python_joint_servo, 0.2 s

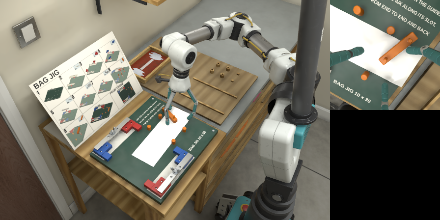R joints 101 39 -81 112 -85 91 -12, 474 -38 48, 1 14 -99, -8 -99 -14, 94, tips 0 -53 200, 47 27 200, -46 27 200. Torso joints 195. Base. Camera 56 705 1004, 36 -57 -73, -85 -53 -1
arm.servo_j([1.769, 0.688, -1.408, 1.962, -1.488, 1.582, -0.207])
arm.gripper.move(0.094)
arm.move_thumb(0.000, -0.053, 0.200)
arm.move_index(0.047, 0.027, 0.200)
arm.move_middle(-0.046, 0.027, 0.200)
torso.move(0.195)
base.move(0.000, 0.000, 0.000)

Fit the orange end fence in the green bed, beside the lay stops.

arm.servo_j([1.789, 0.683, -1.397, 1.951, -1.466, 1.599, -0.199])
arm.gripper.move(0.102)
arm.move_thumb(0.000, -0.059, 0.200)
arm.move_index(0.051, 0.029, 0.200)
arm.move_middle(-0.051, 0.030, 0.200)
